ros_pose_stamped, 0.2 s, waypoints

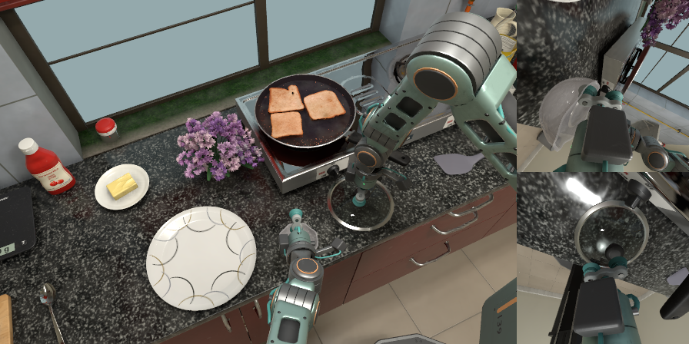R 402 -348 88, 0 -1 -100, 0 -100 1, 0. L 534 -217 82, 38 -83 -41, 16 -37 91, 0. Camera 400 224 958, 26 -51 -82, -93 -37 -6
right_pose: {position: {x: 0.4022, y: -0.3478, z: 0.0878}, orientation: {x: 1.000, y: -0.001, z: 0.001, w: 0.006}}
right_gripper: {position: 0.0000}
left_pose: {position: {x: 0.5336, y: -0.2169, z: 0.0823}, orientation: {x: 0.820, y: 0.176, z: 0.117, w: 0.531}}
left_gripper: {position: 0.0000}

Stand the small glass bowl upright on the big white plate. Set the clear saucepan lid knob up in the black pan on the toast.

right_pose: {position: {x: 0.4007, y: -0.3463, z: 0.0600}, orientation: {x: 1.000, y: -0.001, z: 0.000, w: 0.001}}
left_pose: {position: {x: 0.5336, y: -0.2177, z: 0.0817}, orientation: {x: 0.817, y: 0.175, z: 0.118, w: 0.537}}
